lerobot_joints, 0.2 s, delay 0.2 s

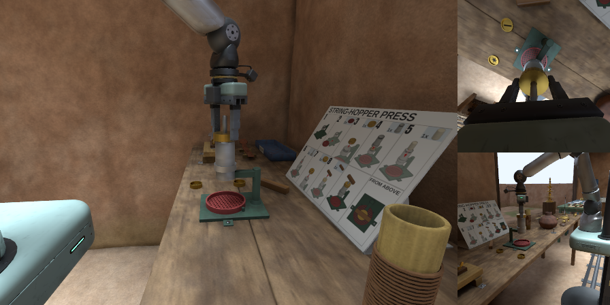R joints -63 21 -30 104 13 58 171, 420 297 966, 0 0 -100, 59 -81 0, 59. Torso joints 457. Base. Camera 382 -229 1052, 9 96 -25, 100 -9 -1
{"j1.pos": -62.6, "j2.pos": 21.4, "j3.pos": -30.5, "j4.pos": 104.1, "j5.pos": 12.8, "j6.pos": 57.9, "j7.pos": 170.6, "grip.pos": 53, "t1.pos": 457.4, "forward.pos": 0.0, "left.pos": 0.0, "turn_left.pos": 0.0}

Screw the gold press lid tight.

{"j1.pos": -76.1, "j2.pos": 25.8, "j3.pos": -49.0, "j4.pos": 104.0, "j5.pos": 22.5, "j6.pos": 60.3, "j7.pos": 172.4, "grip.pos": 65, "t1.pos": 457.0, "forward.pos": 0.0, "left.pos": 0.0, "turn_left.pos": 0.0}
